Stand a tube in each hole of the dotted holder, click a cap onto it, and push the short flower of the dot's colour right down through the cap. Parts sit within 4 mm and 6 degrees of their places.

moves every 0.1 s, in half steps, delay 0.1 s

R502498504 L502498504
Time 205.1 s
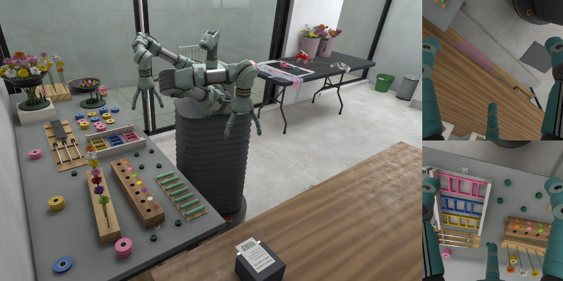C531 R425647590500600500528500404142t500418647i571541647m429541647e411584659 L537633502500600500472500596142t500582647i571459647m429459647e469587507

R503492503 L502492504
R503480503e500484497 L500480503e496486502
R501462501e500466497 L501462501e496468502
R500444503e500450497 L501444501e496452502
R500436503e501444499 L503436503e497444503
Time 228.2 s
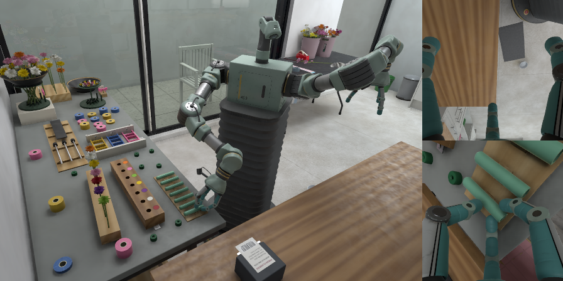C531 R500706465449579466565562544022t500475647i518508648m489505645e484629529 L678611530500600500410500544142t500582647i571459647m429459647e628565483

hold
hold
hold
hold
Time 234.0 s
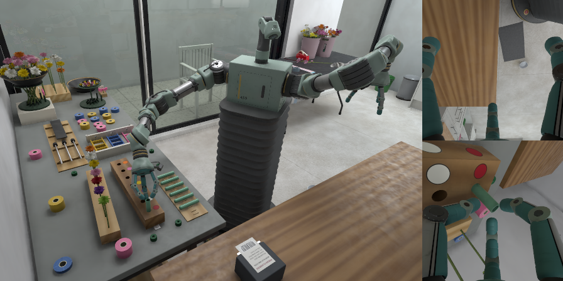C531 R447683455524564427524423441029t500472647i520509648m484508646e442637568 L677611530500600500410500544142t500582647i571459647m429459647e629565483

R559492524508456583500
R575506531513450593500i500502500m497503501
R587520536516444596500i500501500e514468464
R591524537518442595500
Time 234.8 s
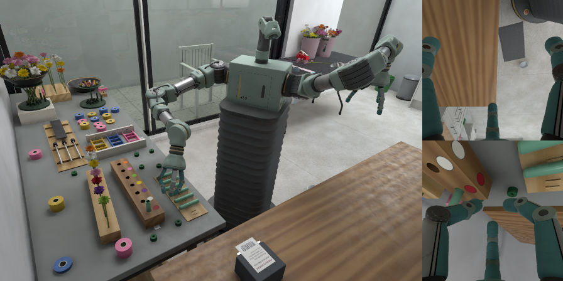C531 R471686465485582445597500474034t500475647i522512647m479512647e445626557 L677611530500600500410500544142t500582647i571459647m429459647e629565483

R591530537549440580500
R588530537549442577500
R575524533544448567500
R559522527536458555500
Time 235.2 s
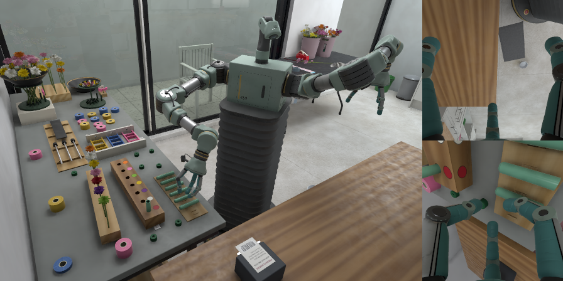C531 R486692470462583459587547517034t500475647i522512647m479512647e460622541 L678611530500600500410500544142t500582647i571459647m429459647e629565483

R535522518526474534500
R519526512515486519500
R505520507
hold
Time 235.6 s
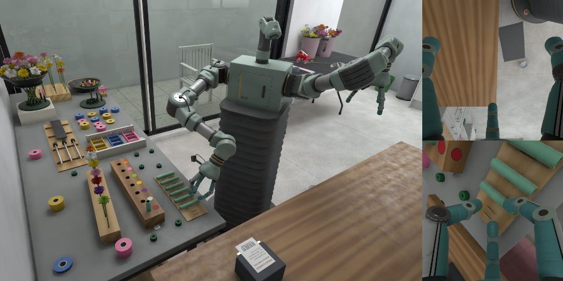C531 R494696474449579466566562542034t500475647i522512647m479512647e472622533 L678611530500600500410500544142t500582647i571459647m429459647e628565483

hold
hold
R499516504
R496534504501498499500
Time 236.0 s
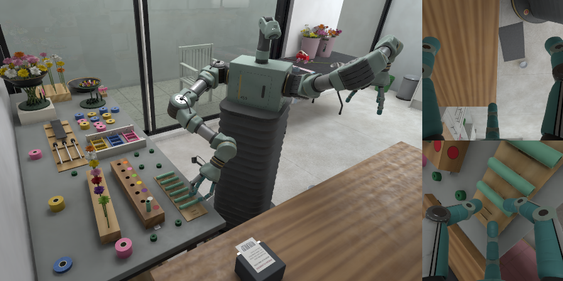C531 R494698474449579466566562543034t500475647i522512647m479512647e473623532 L677611530500600500410500544142t500582647i571459647m429459647e628565483

R496544504
R497536503
R500520503
hold
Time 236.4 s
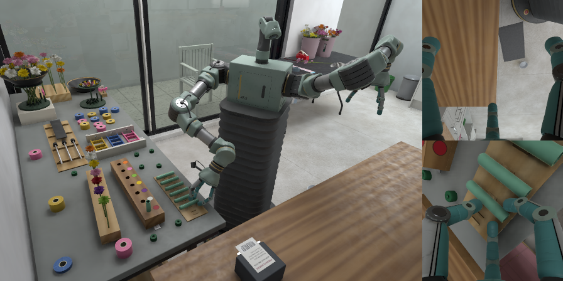C531 R494705474449579466566561544034t500475647i522512647m479512647e473628533 L677611530500600500410500544142t500582647i571459647m429459647e628565483

R500498503
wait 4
R497498503i499501500
hold
R496498502
hold
Rm499501500
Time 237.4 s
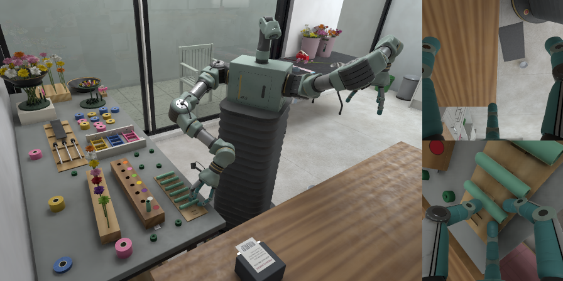C531 R494706474449579466566561544034t500475647i521512647m479512647e473629533 L678611530500600500410500544142t500582647i571459647m429459647e628565483

hold
Ri501501500
Ri499499500m506497501
Ri493496500m507496500
Rm507496500
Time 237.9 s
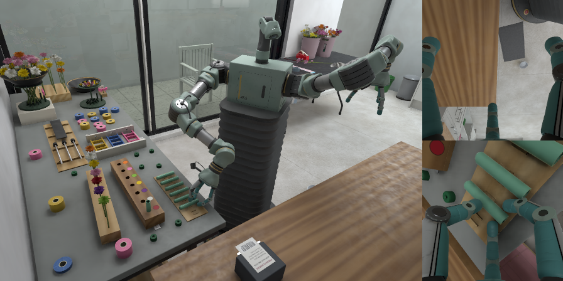C531 R494706474449579466566561544032t500475647i521512646m480511647e473629533 L678611530500600500410500544142t500582647i571459647m429459647e628565483

Rm509495497
Rm510494496
Rm512494495
Rm513495493
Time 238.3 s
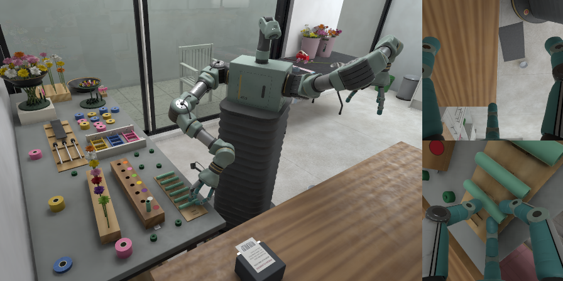C531 R494706474449579466566561544023t500475647i518509648m488505645e473629533 L678611530500600500410500544142t500582647i571459647m429459647e628565483

Ri496499499m514496493
Rm514498493
Rm514500493
Rm514502493
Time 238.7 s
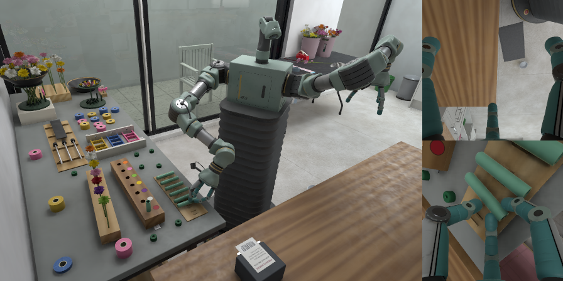C531 R494705474449579466566561544020t500475647i521510649m495501642e473628533 L678611530500600500410500544142t500582647i571459647m429459647e628565483

hold
hold
hold
Ri503508499m494503500
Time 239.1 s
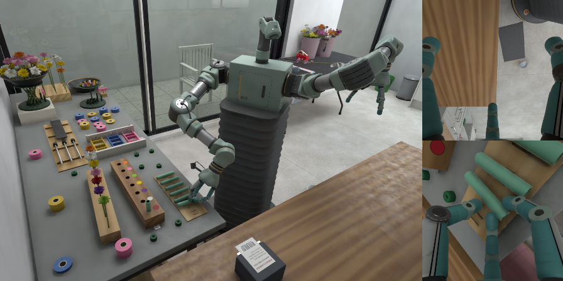C531 R494705474449579466566561544020t500475647i523510649m496501641e473628533 L678611530500600500410500544142t500582647i571459647m429459647e628565483

Ri501510499
Ri500512498m494503500
Ri500512498m494503499
Ri501511498m492504501
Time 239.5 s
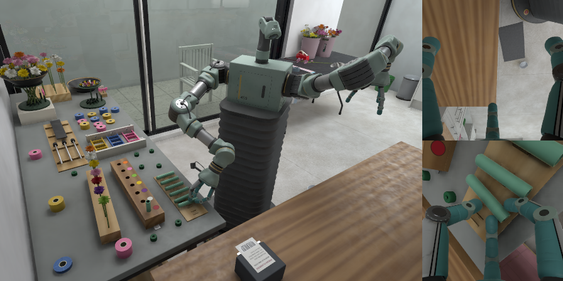C531 R493705474449579466565561544025t500475647i522514646m491504641e473628533 L677611530500600500410500544142t500582647i571459647m429459647e628565483

R502500504i502508499m491505503
Ri503504501m490506504
Ri503499503m490506503
Ri500493502m493504502
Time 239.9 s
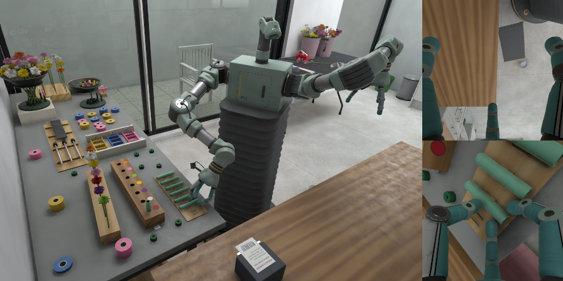C531 R494705474449579466565561544034t500475647i522517644m481509643e473628533 L678611530500600500410500544142t500582647i571459647m429459647e628565483

Ri499489501
Ri499489501m499501500
Ri500497501m500501501
Ri501504501
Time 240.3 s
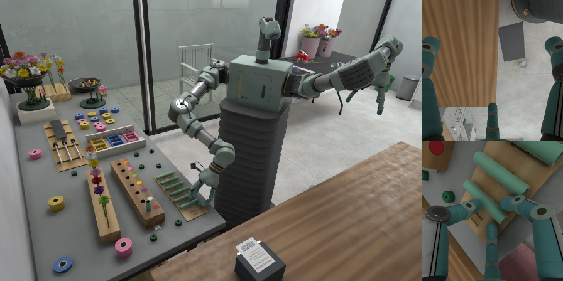C531 R494706474449579466566561544035t500475647i522506646m476512645e473629533 L677611530500600500410500544142t500582647i571459647m429459647e628565483

Ri501507500
R500494503i499505500m501500502
R500478503m503500501
R499458501
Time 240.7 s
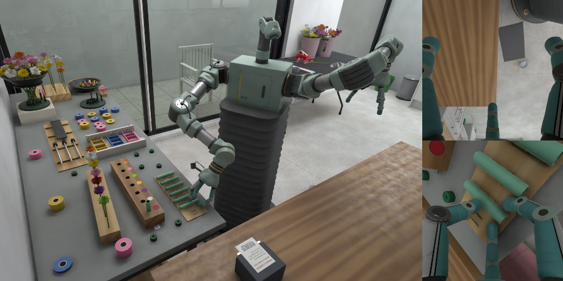C531 R494705474449579466566561544036t500475647i522512647m476513646e473629533 L678611530500600500410500544142t500582647i571459647m429459647e628565483

R499442501
R497442503
R499468504
R499496504
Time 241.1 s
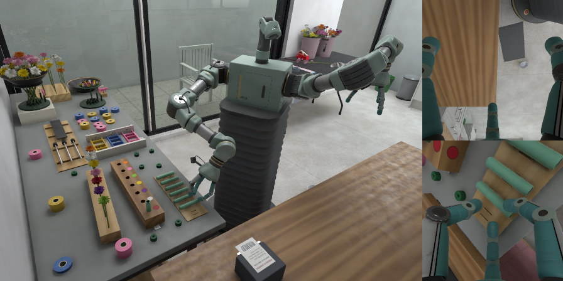C531 R494697474449579466566561544034t500475647i521513647m478513646e472623533 L678611530500600500410500544142t500582647i571459647m429459647e628565483

R500512503
hold
hold
hold
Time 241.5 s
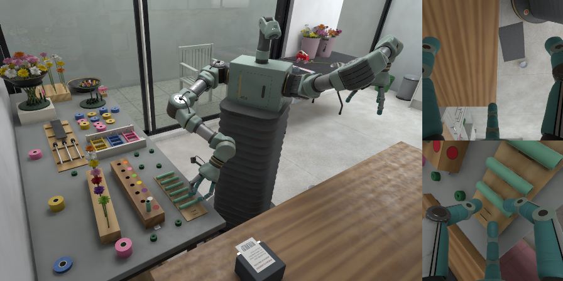C531 R494698474449579466566561544034t500475647i521513647m478513646e472623533 L677611530500600500410500544142t500582647i571459647m429459647e628565483

R499514504499502501500
R499530504
R499540504
R500534503
R500520503
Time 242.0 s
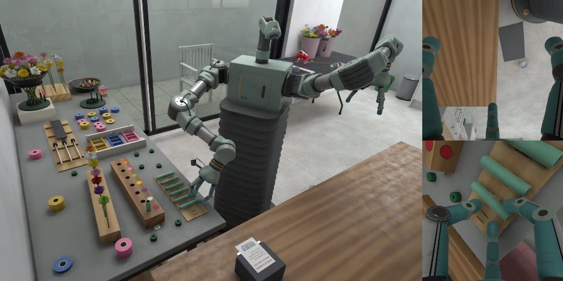C531 R494702474448579466566562544034t500475647i521513647m478513646e473626533 L678611530500600500410500544142t500582647i571459647m429459647e628565483

hold
hold
hold
Ri494496501m505496501
Ri492495498m508495499
